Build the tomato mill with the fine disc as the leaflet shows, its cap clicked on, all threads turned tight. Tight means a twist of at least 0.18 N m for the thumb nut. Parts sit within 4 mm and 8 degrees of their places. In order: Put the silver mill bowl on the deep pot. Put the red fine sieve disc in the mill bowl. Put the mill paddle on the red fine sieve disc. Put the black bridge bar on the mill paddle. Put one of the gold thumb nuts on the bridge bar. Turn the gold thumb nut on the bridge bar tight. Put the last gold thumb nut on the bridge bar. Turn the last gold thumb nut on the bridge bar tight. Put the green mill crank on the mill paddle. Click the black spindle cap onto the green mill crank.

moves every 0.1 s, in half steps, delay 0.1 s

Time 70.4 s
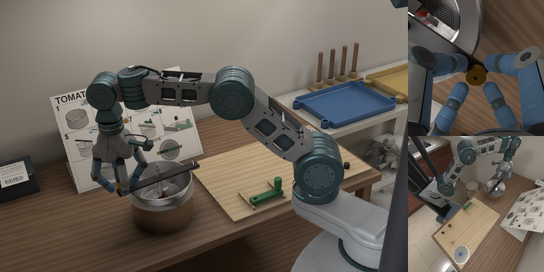C531 R438678489500600500411500454035t500473657i527500657m500527658r473500657e510614482

R500500500500380500500
R500500500500380500500
R500500500500380500500
R502500500500382500500e501508504
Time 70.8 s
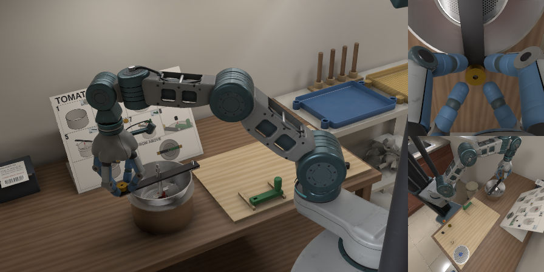C531 R438678489500600500478500403035t500473657i527500657m500527658r473500657e510616483

R502500500500382500500
R498498498500382500500
R500500500500384500500
R502502502500384500500
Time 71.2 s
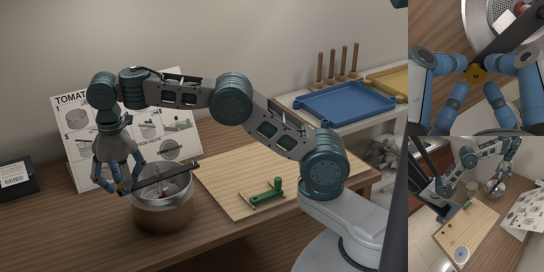C531 R438677489500600500559500419035t500473657i527500657m500527658r473500657e510619485

R502502502500388500500
R500500500500426502500
R500500498500470502500
hold
